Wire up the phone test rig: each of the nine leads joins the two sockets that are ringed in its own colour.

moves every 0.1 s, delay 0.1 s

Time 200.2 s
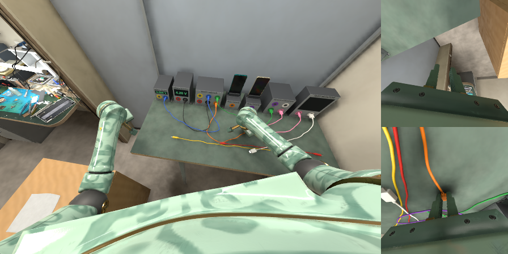C557 R584662345537591518457500590012e596600272 L414635341467587538425500434026e430606251 E489557

R499456500500495500500
R497453504500491500500
R493456511499487500500
R490465519499484499500
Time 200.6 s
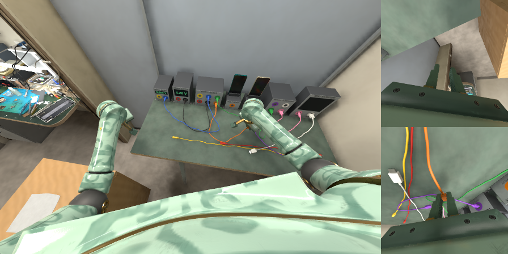C557 R584647346535591521450499586012e600598272 L414635341467587538425500434026e430606251 E489557

R488476524500482499500
R486487525500481500500
R485494526500480501500
R485497527500480500500
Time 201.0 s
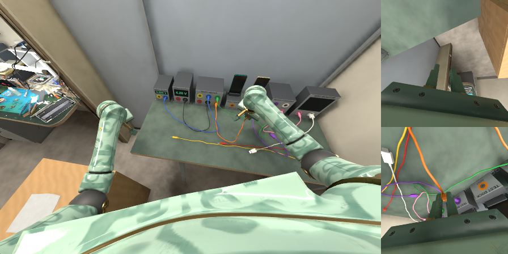C557 R579636355529591528430501571012e600594278 L414635341467587538425500434026e430606251 E489557

R485498527501481500500
R485499527501481500500
R485501527501481501500
R486506527500481501500
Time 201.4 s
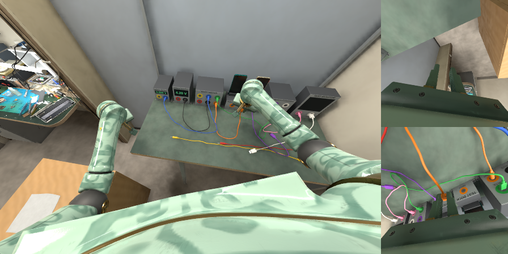C557 R573636367520591535412501548012e598591285 L414635341467587538425500434026e430606251 E489557

R486514527500481500500
R489524524501483500500
R494532518501488500500
R498534512501493500500
